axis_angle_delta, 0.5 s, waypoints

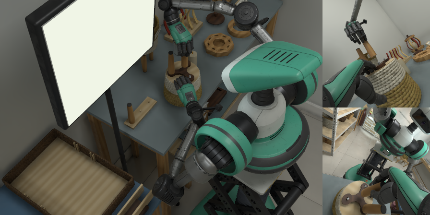R 495 -130 284, -1 0 -100, -99 17 1, 15, tips 16 34 124, 20 63 125, 4 64 126, -12 56 122, -27 59 109. L 441 -79 115, 63 -42 -65, -59 28 -76, 78, tips 15 0 124, 21 -93 125, 4 -93 125, -12 -94 121, -28 -95 107. Base. Camera -351 832 1506, 45 -43 -78, -72 -69 -4

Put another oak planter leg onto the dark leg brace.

right position: 2.7 -4.7 -2.2; rotation: -0.11 -0.16 0.98 1.5; gripper: 0.1; thumb: 0.3 3.2 -1.4; index: 0.0 -2.1 -0.9; middle: 0.0 -1.4 -0.6; ring: 0.0 0.0 0.0; little: 0.0 0.0 0.0
left position: 0.1 0.1 -0.6; rotation: 0.28 0.96 -0.02 1.1; gripper: 6.3; thumb: 0.0 0.1 0.0; index: 0.1 0.2 0.0; middle: 0.0 1.2 0.0; ring: 0.0 0.0 0.0
base: 0.0 0.0 0.0
